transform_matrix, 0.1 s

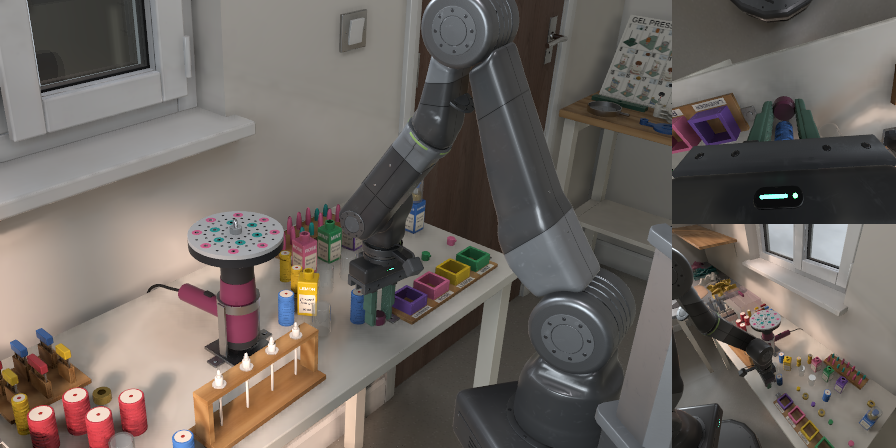R 385 185 47, 0 0 -100, -39 92 0, 27. Base. Camera -715 583 831, 85 -24 -46, -26 -96 2
matrix: -0.921 -0.389 0.002 0.385 -0.389 0.921 0.001 0.185 -0.002 0.000 -1.000 0.047; gripper: 0.027
base: 0.000 0.000 0.000

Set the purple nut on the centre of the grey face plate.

matrix: -0.858 -0.513 0.001 0.386 -0.513 0.858 0.000 0.198 -0.001 0.000 -1.000 0.100; gripper: 0.023
